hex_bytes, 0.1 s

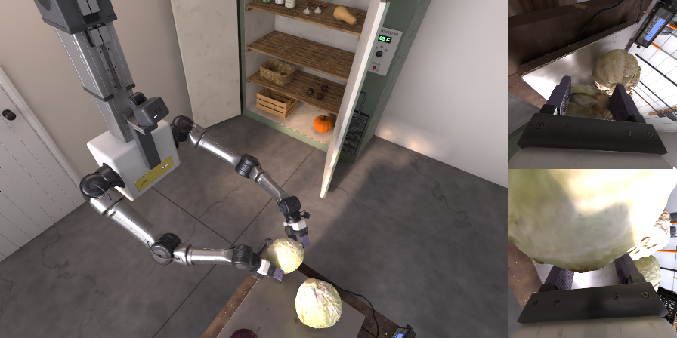R 90 1120 441, 73 67 -9, 57 -69 -45, 66. L 209 1113 572, 26 68 -68, 54 -69 -48, 65. Base. Camera 1295, 0 74 67, 100 -1 0

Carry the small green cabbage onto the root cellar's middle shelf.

80080080080080080051B80080080080080080051B7FC81E819
